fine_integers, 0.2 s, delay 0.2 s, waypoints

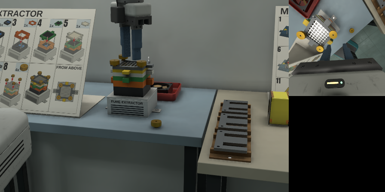R 349 -313 969, 0 0 -100, -80 -60 0, 36. Base. Camera -553 -398 1141, 95 6 -30, 6 -100 -1
34940,-31304,96893,-28112,13968,-12,3626,0,0,0

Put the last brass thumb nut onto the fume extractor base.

30228,-36576,90893,-31031,4973,-10,3626,54,-1,1
